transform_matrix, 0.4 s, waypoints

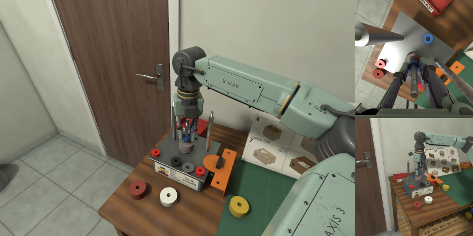R 660 167 163, 0 0 -100, 45 -89 0, 26. Base. Head 22 35. Camera 238 33 544, 76 30 -58, 37 -93 0
matrix: 0.893 0.451 -0.001 0.660 0.451 -0.893 0.000 0.167 -0.001 -0.001 -1.000 0.163; gripper: 0.026
base: 0.000 0.000 0.000
head: 0.379 0.618

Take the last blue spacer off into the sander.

matrix: 0.771 0.637 0.004 0.655 0.637 -0.771 -0.003 0.170 0.001 0.005 -1.000 0.261; gripper: 0.023
head: 0.377 0.618
